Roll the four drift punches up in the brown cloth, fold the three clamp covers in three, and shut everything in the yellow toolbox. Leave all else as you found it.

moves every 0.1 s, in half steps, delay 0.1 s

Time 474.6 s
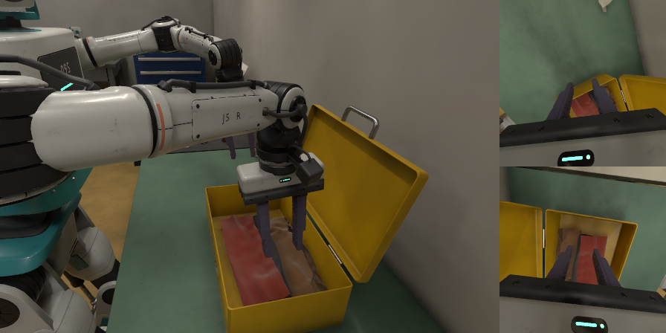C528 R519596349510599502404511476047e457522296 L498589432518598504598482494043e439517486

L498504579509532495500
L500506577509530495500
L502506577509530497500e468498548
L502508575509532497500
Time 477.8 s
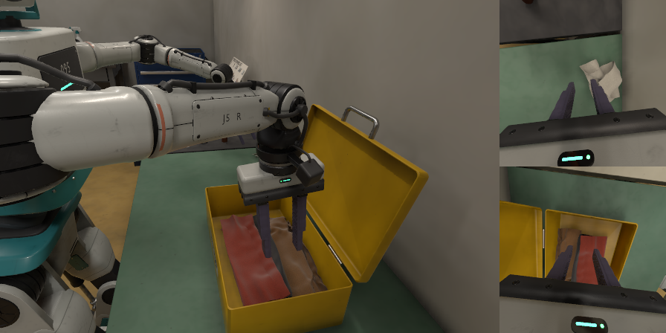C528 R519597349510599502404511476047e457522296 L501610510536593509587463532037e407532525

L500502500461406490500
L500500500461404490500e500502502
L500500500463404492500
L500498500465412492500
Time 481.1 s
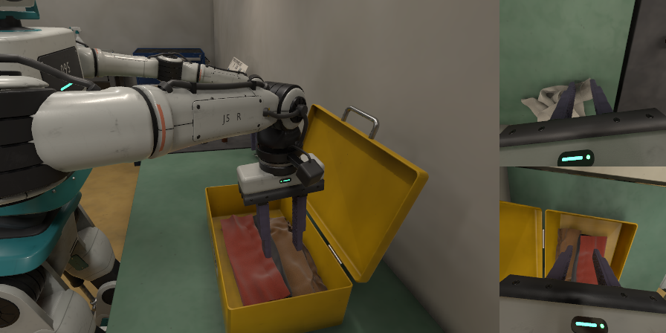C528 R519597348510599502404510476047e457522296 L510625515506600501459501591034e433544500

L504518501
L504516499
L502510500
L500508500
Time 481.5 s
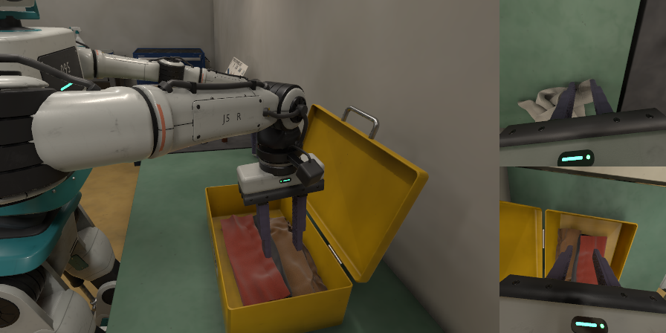C528 R519597348510599502404511476047e457522296 L510628515506600501459501591034e435546496

L500506500
L500506500
hold
L500506500
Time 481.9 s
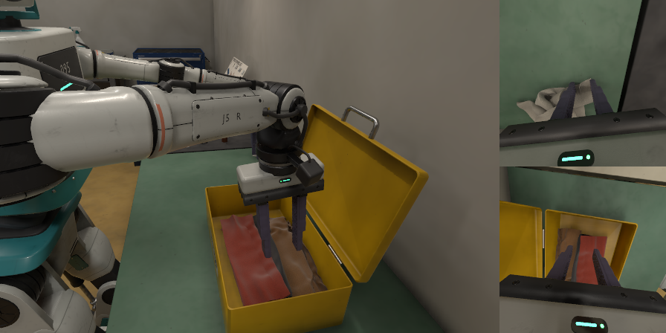C528 R519596348510599502404511476047e457522296 L510629515506600501459501591034e435547495

hold
hold
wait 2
L498506500500500502497
hold
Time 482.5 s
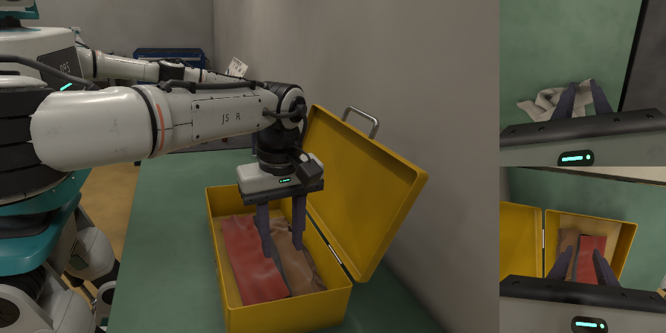C528 R519596348510599502404511476047e457522296 L511629515506600501459501591034e435547495

hold
hold
hold
L498506502502500500497
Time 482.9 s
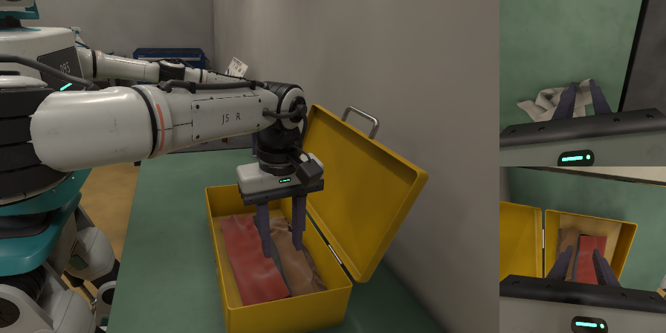C528 R519596348510599502404511476047e457522296 L511629515506600501459502591031e436547494

L498506502502500500490
L498506502500500502500
L498506502500500502509
hold
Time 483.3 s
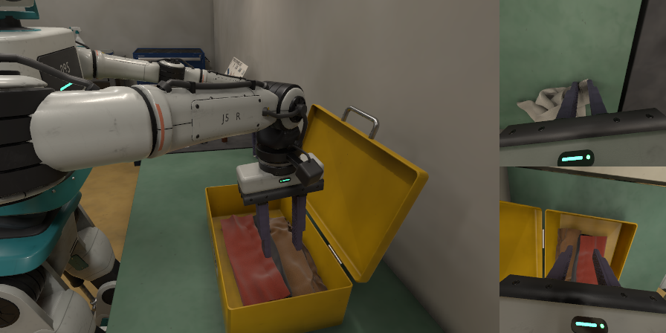C528 R519596348510599502404511476047e457522296 L511629515506600501460501591021e436547494

hold
hold
hold
hold
L498506500500500502497
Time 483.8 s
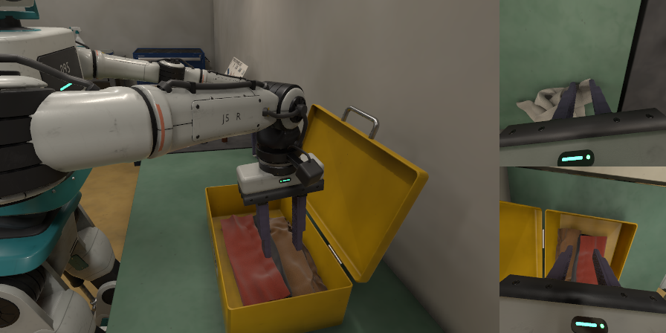C528 R519596348510599502404511476047e457522296 L511629515506600501460501591030e436547494

hold
hold
L498506500
L498506500500500500496
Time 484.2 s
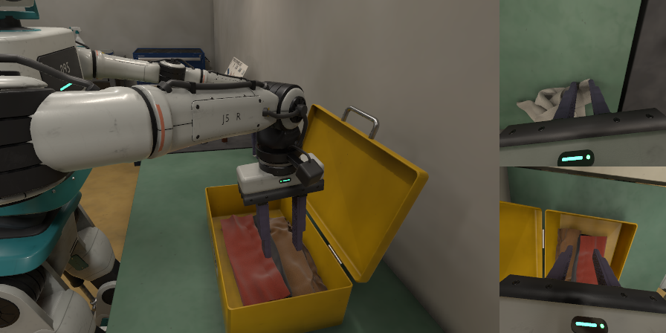C528 R519596348510599502404511476047e457522296 L511629515505600501460501591027e436547493

hold
hold
hold
L498506502500500502497
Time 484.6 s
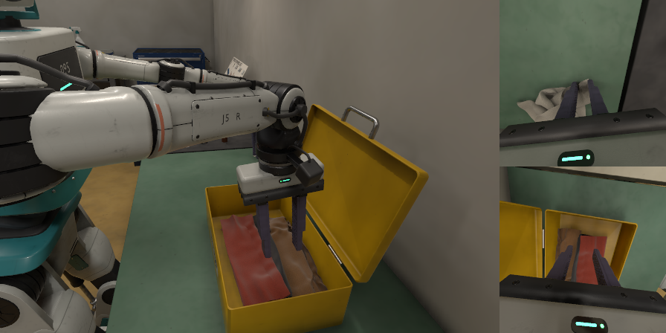C528 R519596348510599502404511476047e457522296 L511629515506600501460502591024e436547494

hold
L496506499502500500497
hold
hold
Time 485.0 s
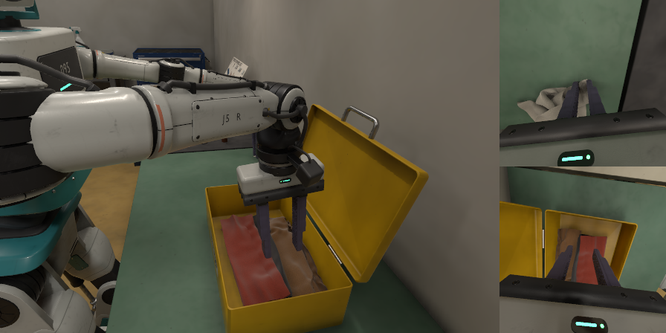C528 R519597348510599502404511476047e457522296 L511629515506600502460501592019e435547495

L498506502
L498506502500498502497
L498506502500498502508
L498506502500500502500
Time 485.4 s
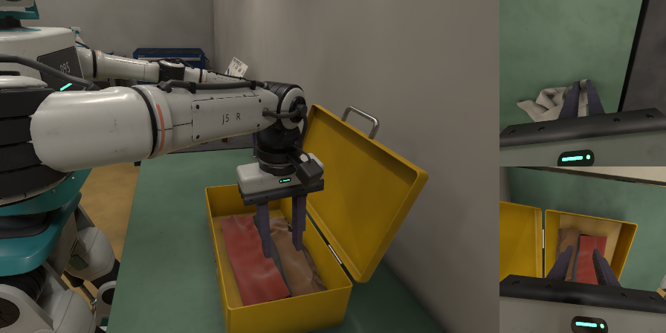C528 R519596348510599502404511476047e457522296 L511629515506600501459501591016e436547495

hold
hold
L496506501500500500497
hold
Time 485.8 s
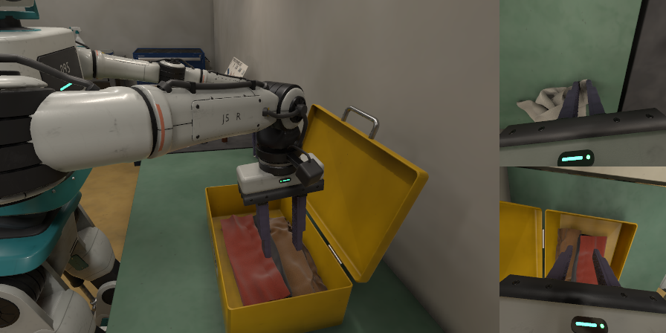C528 R519596348510599502404511476047e457522296 L511629515506600501459501591017e436547494

L498506500
hold
hold
L498506502500500502500
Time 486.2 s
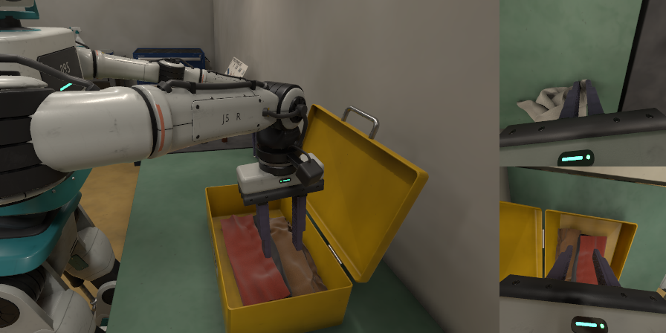C528 R519597348510599502404511476047e457522296 L511629515506600501459501591014e435547495

hold
hold
hold
L498506500500500500493
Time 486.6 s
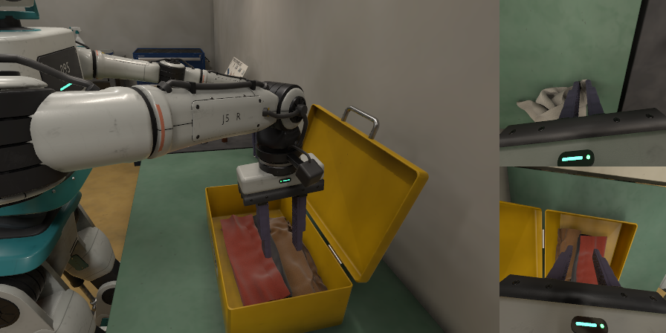C528 R519596348510599502404511476047e457522296 L511629515506600501459501591014e436547494

L498506500500500500493
L498506500500500502493
hold
L498506500500500502495
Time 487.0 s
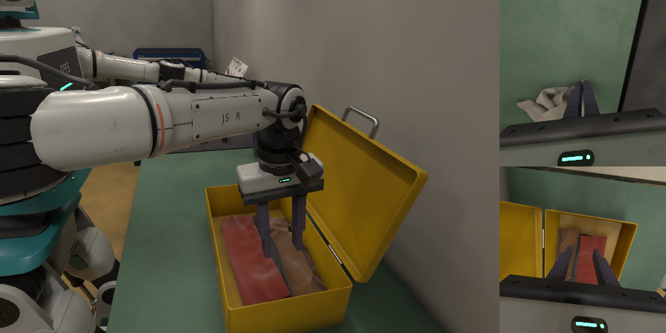C528 R519596348510599502404511476047e457522296 L511629515506600501459501591006e436547494

hold
hold
hold
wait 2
L496502499500500500500
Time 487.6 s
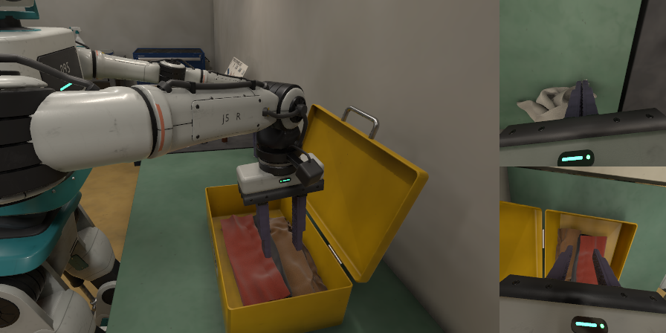C528 R519596348510599502404511476047e457522296 L511629515505600501460501591002e437547493

L494498499
R500498502 L494490499500500498500
R500496502 L495482495500502498500e478480537
R498494502500500498500 L493476493500504498500e478474535
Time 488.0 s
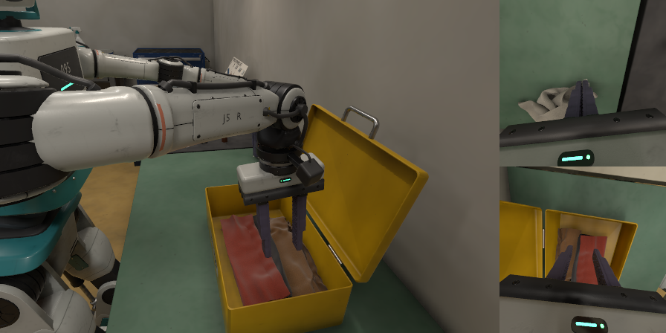C528 R519596349510599502404510476047e457522296 L510628515506600502460501592002e434546498

R498494502 L491470493501506496500
R495494503 L491468495501506496500
R495492505500500498500 L491468495500508498500
R495492505 L493466491500510498500
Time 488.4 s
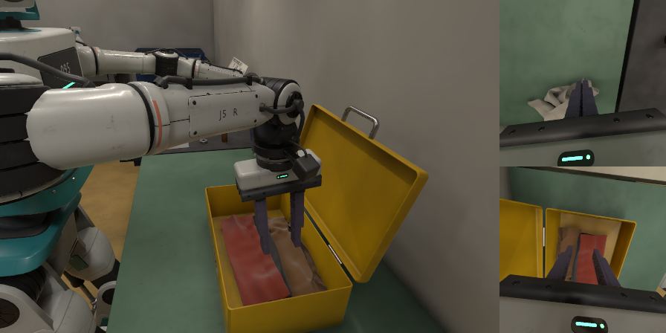C528 R518595349511599502404512476047e457522295 L508621513509600502464501593002e428541507

R495492505502500500500 L493464491503510496500
R493488509504502501500 L491462491503514496500
R490486513504502499500 L489462490503518496500
R487482516504502499500 L492460489505522497500
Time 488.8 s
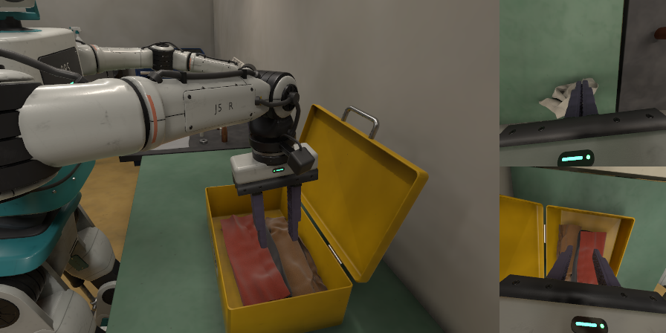C528 R517592351512599504404513477047e456521295 L506613511512599503473500596002e424536512

R485480518504504499500 L492460489507526497500
R484480522506506499500 L492458489509530495500
R482478526506506499500 L490456488509532495500
R482476527506506499500 L490454486509532497500e484474512
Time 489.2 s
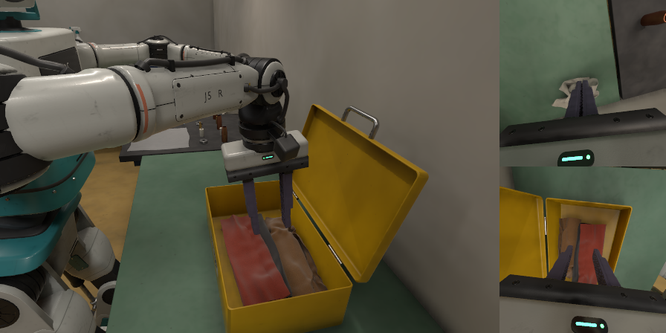C528 R513588356513599508403515481047e455520293 L504604508517598506494495600002e419532516

R482478527508506499500 L490456486509534497500e486472510
R479480529508506499500 L492458487510534498500
R479480529508506499500 L492458487510534498500
R481484529508508499500 L492460489510532500500
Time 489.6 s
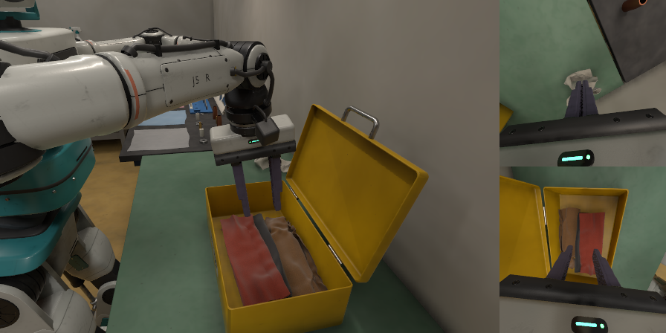C528 R509583362515598513402517486047e454519293 L502594505521597509520487597002e416527519

R481486529508508499500 L492460489510530500500
R482490527508506499500e496492497 L494462487510530500500
R482494527508506499500 L492464487510528502500
R484496526508506499500 L492466489510526502500
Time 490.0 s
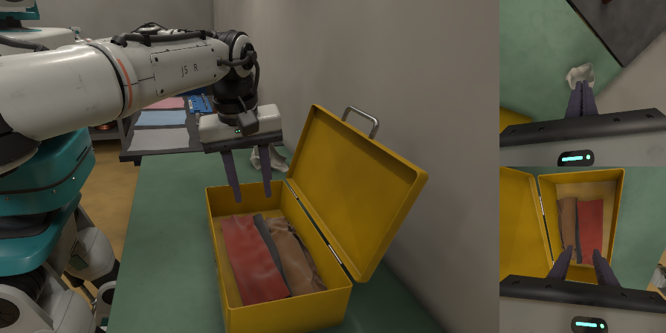C528 R505580368517597518402518493047e454518292 L500585503524596511542479588002e413523520

R486496526510506500500 L494468489512526502500
R484496526510506500500 L493468491512526502500
R484496526508506499503 L494468489514526500500
R484496526508506499500 L493468491514526500500
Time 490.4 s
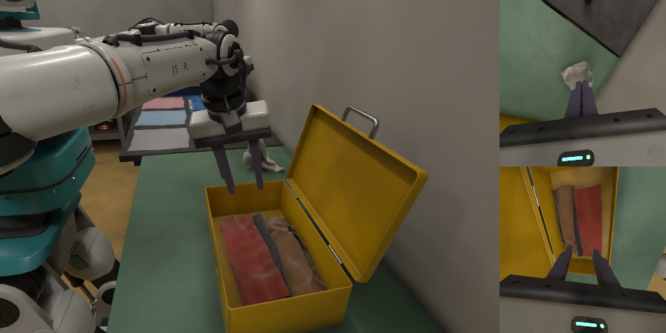C528 R501579374519595524402519499047e454518292 L499578500526596515559472576002e413520520

R484496526510506500500 L493470491514528502500
R486498524510508500500 L494470489514528502500
R484498526510508500500 L496470489516528500500
R484498528510506500500 L496472489516528500500e497478495
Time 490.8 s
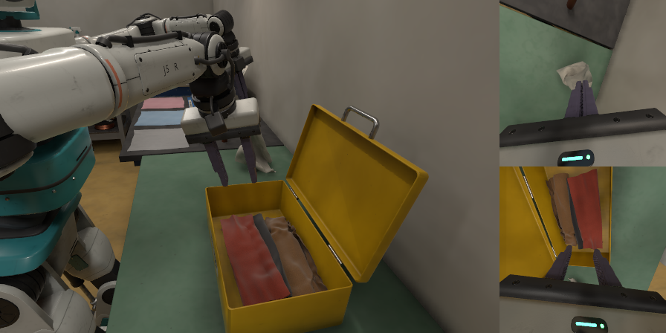C528 R498579380521593529402520506050e453518291 L497571498529594520574465558002e412517520

R486498528512506500500e498496500 L494472489516526502500
R484498528512506500500 L494472489518526503500
R484498528510508500500 L493474491518526501500
R483498530510508500500 L493474491516526500500
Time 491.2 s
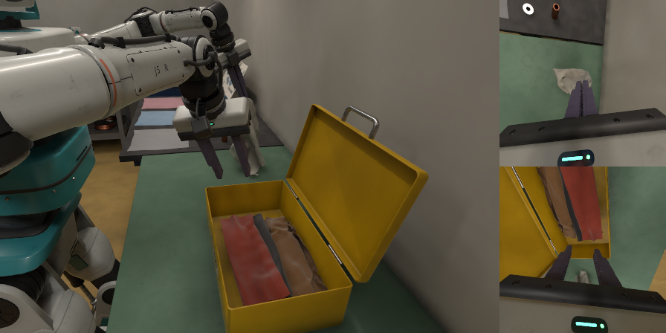C528 R494578386523590536403519513050e453518291 L496564496533591526584460536002e411512519

R485498530512506500500 L495474491516526500500
R485498530512506500500 L496474489516524502500
R485500530512506500500 L494476489516522502500
R483500532512504500500 L493476491516520500500
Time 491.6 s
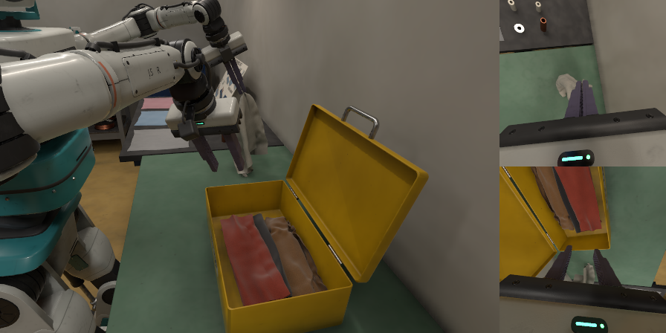C528 R491578393525587542404518520050e454519292 L495559493537588530589458514002e411510519

R483498534512504498500 L495474491516520500500
R485500534514504498500 L496476489518520501500
R484502536514504500500 L493478491518518503500
R484502536514504502500 L493478491519516505500
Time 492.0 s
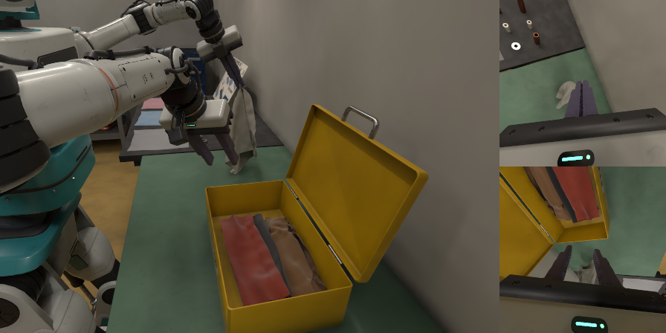C528 R487578400528582550405517525050e455520293 L493553491542584536590457495002e410507518

R482504538514504502500e509506509 L495478491519516505500
R484506538516504500500e507506507 L494478489521516507500
R484506538516504500500 L494478489523516510500
R484508540516504500500 L493480491525514510500
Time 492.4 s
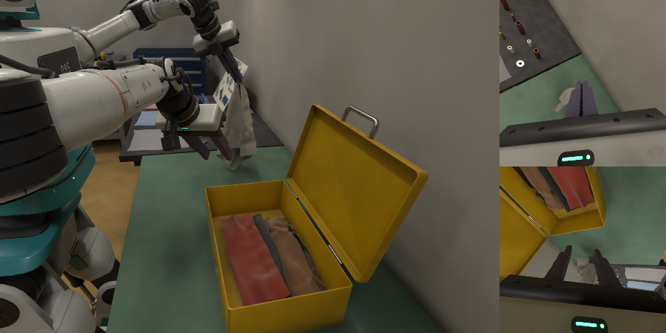C528 R483579409529576558405513530050e457522295 L492548489542580543591464477002e412503515

R483510542516502502500 L495480491525514510500
R483510542516502502500 L495480491525514510500
R483508542518502501500 L493480491527512510500e513472472
R483510544518502501500 L493482491528512513500e509462465
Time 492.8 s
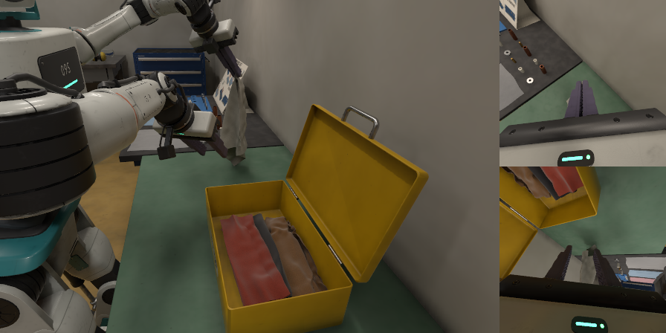C528 R480581418529569566406508533050e460526298 L491544487542573554589477461002e415499510

R483510544518502503500 L496482489528512513500e504458460
R484508538516502502500 L495484491525510510500e500460464
R487508530514502500500 L497486493519508509500e499464467
R490506523512500500500 L497490495513506506500e499476478
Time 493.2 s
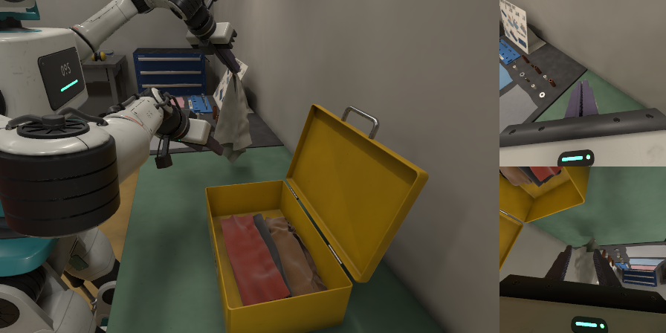C528 R476583427529561574406502535050e463534303 L490540485541565564587494451002e416490502

R493504517508500501500 L498494498510504504500
R496502510 L498498498506502503500
hold
L500500500
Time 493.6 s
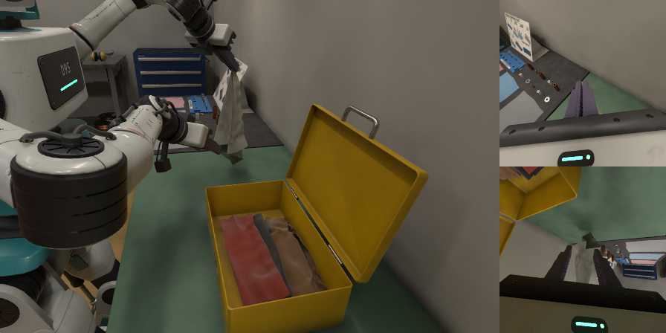C528 R475584431529557577407500536050e463539304 L489539485540562567586500449002e416487498

hold
hold
hold
hold
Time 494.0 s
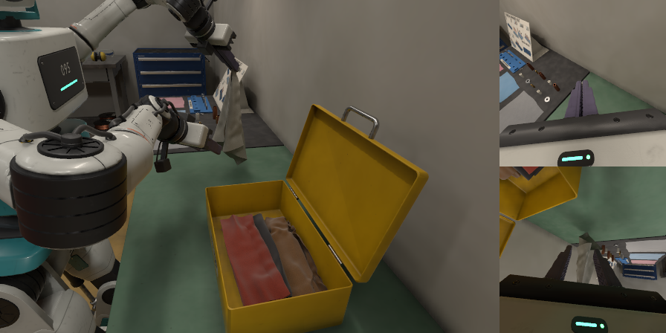C528 R475584430529557577407500536050e463539304 L489539485540562567586500449002e416487498

hold
hold
hold
hold
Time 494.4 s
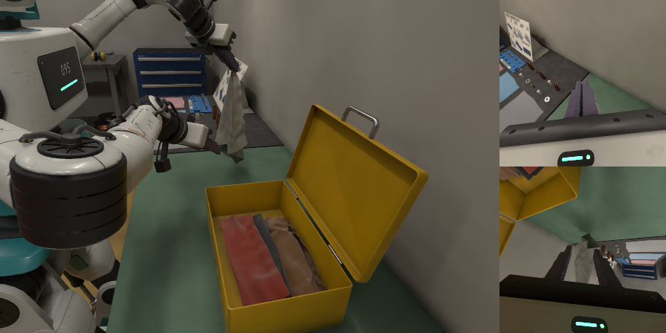C528 R475584430529557577407500536050e463539304 L489539485540562567586500449002e416487498

hold
hold
hold
hold
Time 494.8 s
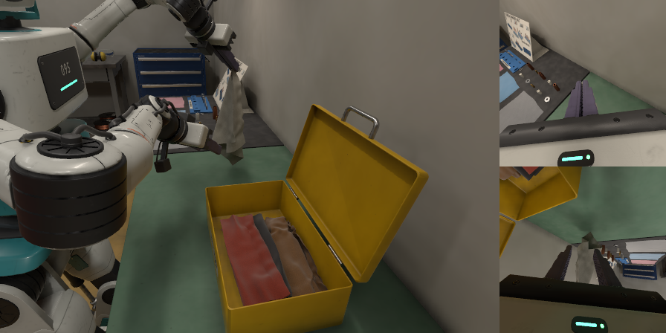C528 R475584430529557577407500536050e463539304 L489539485540562567586500449002e416487498

hold
hold
hold
hold
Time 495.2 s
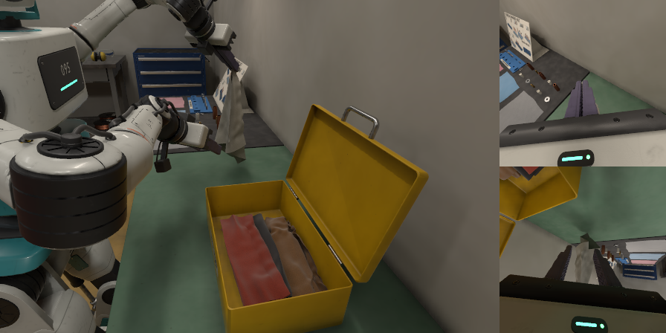C528 R475584430529557577407500536050e463539304 L489539485540562567586500449002e416487498

hold
hold
hold
hold
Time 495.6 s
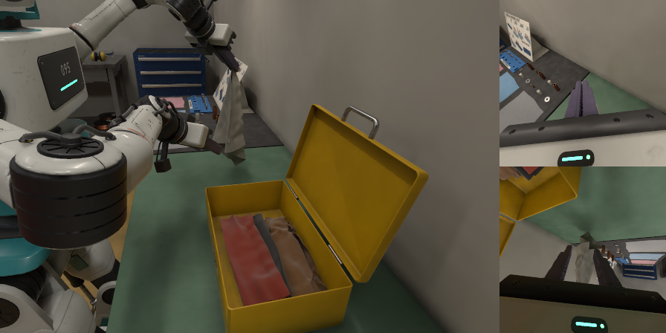C528 R475584430529557577407500536050e463539304 L489539485540562567586500449002e416487498

hold
hold
hold
hold
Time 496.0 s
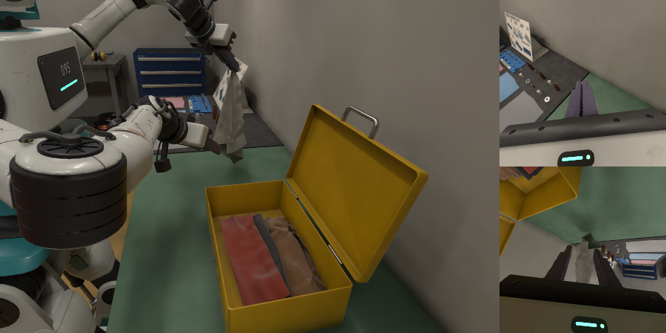C528 R475584430529557577407500536050e463539304 L489539485540562567586500449002e416487498

hold
hold
hold
hold
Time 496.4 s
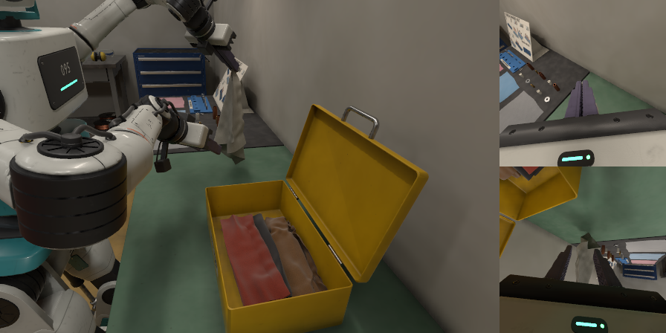C528 R475584430529557577407500536050e463539304 L489539485540562567586500449002e416487498

hold
hold
hold
hold
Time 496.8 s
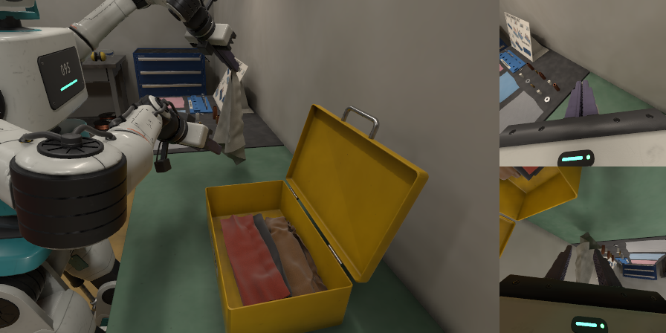C528 R475584430529557577407500536050e463539304 L489539485540562567586500449002e416487498

hold
hold
hold
hold
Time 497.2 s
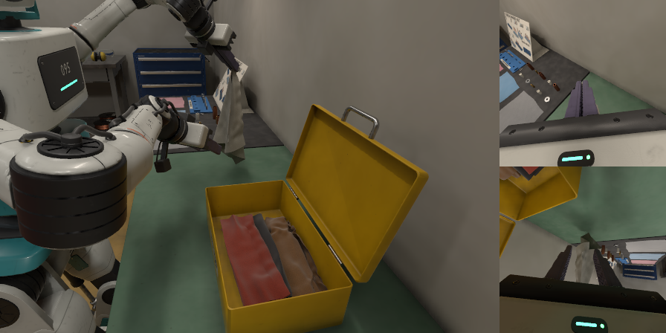C528 R475584430529557577407500536050e463539304 L489539485540562567586500449002e416487498

hold
hold
hold
hold
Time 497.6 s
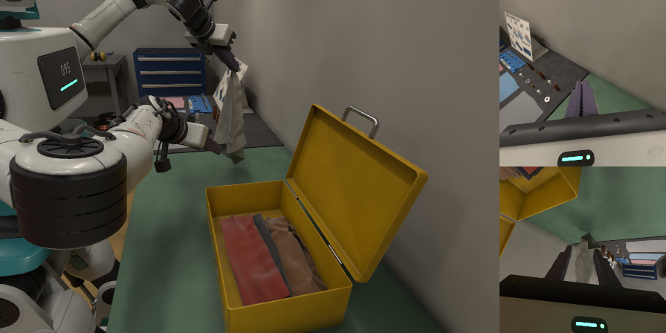C528 R475584430529557577407500536050e463539304 L489539485540562567586500449002e416487498

hold
hold
hold
hold
hold
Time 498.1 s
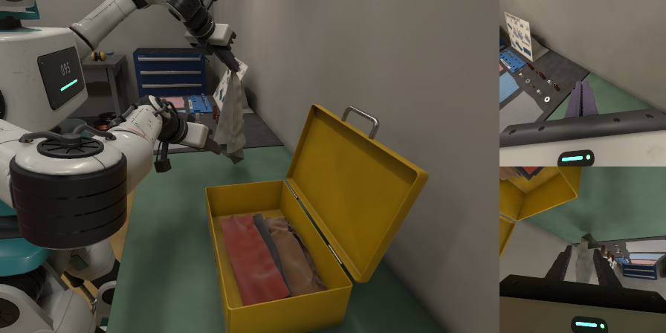C528 R475584430529557577407500536050e463539304 L489539485540562567586500449002e416487498

hold
hold
hold
hold
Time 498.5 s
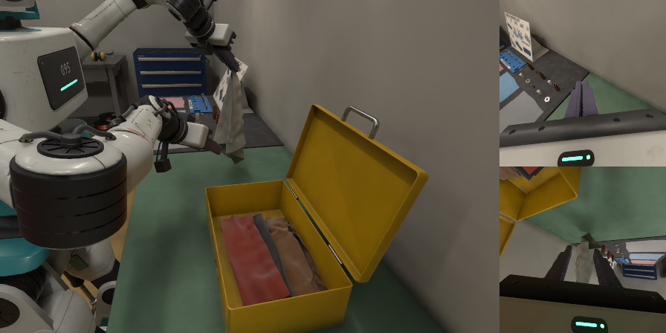C528 R475584430529557577407500536050e463539304 L489539485540562567586500449002e416487498

hold
hold
hold
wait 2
R503500507502496500500
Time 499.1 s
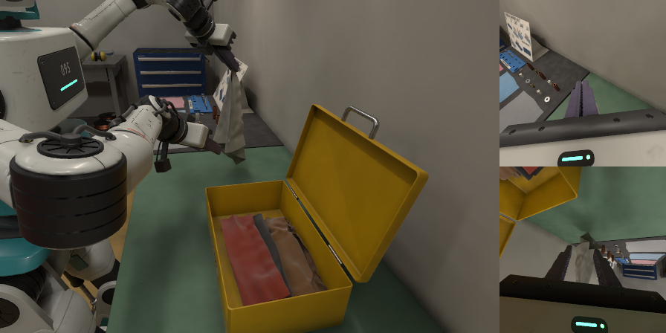C528 R475584430529557577407500536050e463539304 L489539485540562567586500449002e416487498

R508500513502492502500
R511502520502486502500
R514502526504482503500
R517500533505478505500
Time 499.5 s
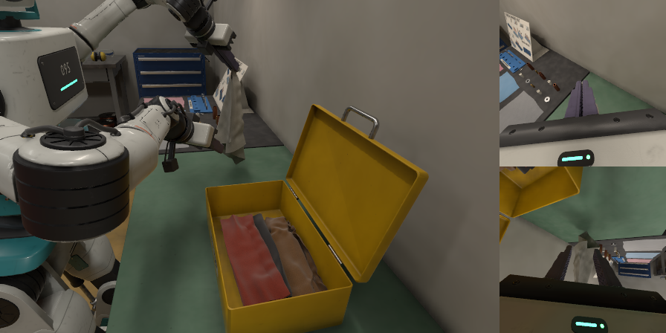C528 R476584433523557579404498530050e464537305 L489539485540562567586500449002e416487498

R519498535505476507497
R521498532505478505500
R524498530506482503500
R520498527506484503500
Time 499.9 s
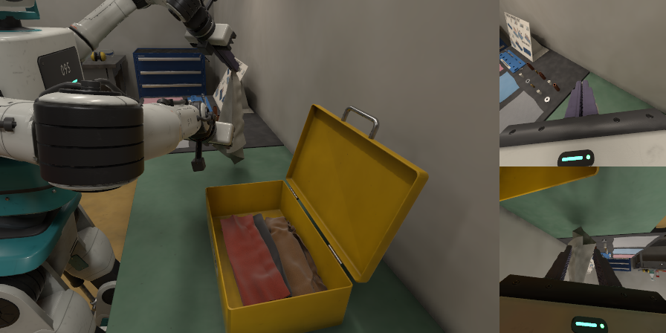C528 R480584441507554584401493513050e467528312 L489539485540562567586500449002e416487498

R517500531505480505500
R520500538507474505500
R518500537507476505500
R515498531505480505500
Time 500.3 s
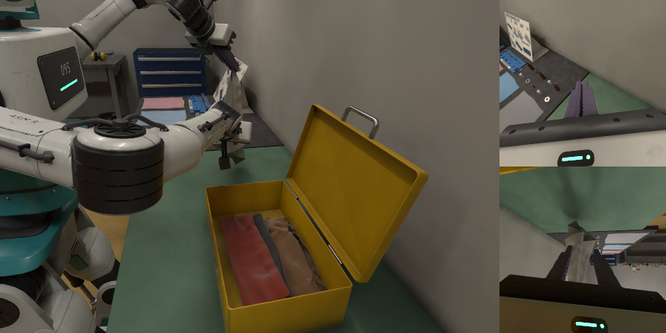C528 R485584448491551586401489496047e469542319 L489539484540562567586500449002e416487498

R513498522504484503500
R510500516504490501500
R505500509502496500500
hold
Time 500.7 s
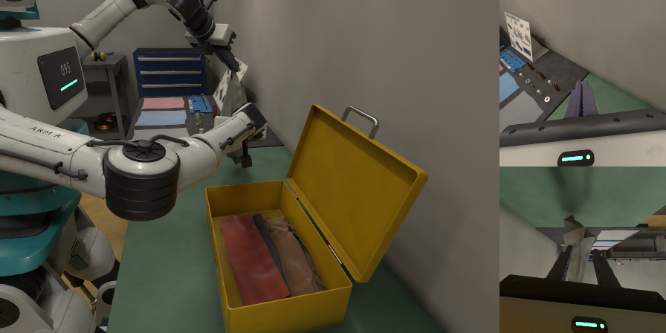C528 R488584453479547586402487483047e469549328 L489539485540562567586500449002e416487498

R500500500500500500500
hold
hold
R499502506
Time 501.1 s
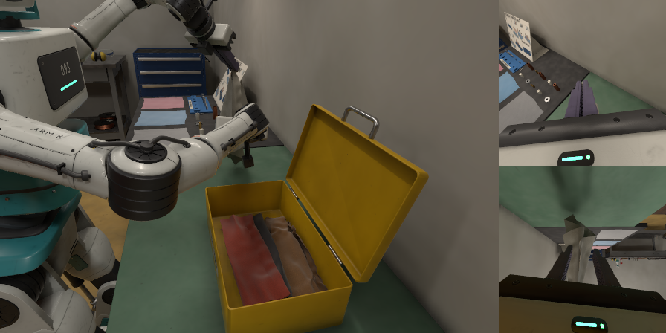C528 R488584454478547586402487483047e469550329 L489539485540562567586500449002e416487498

R498506510
R498508516
R497510520
R497512522e503500521
